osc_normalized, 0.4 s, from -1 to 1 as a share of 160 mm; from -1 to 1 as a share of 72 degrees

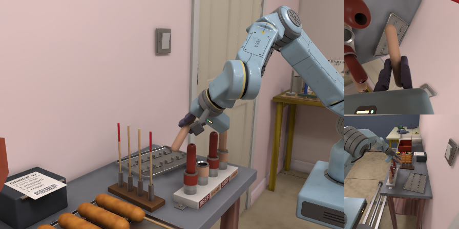R 431 447 172, 75 -6 -65, 56 59 58, 21. Base. Camera 36 1100 386, 54 -81 -24, -83 -56 1

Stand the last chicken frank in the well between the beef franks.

[-0.262, 0.037, 0.002, -0.398, -0.033, 0.353, 0.55, 0.000, 0.000, 0.000]
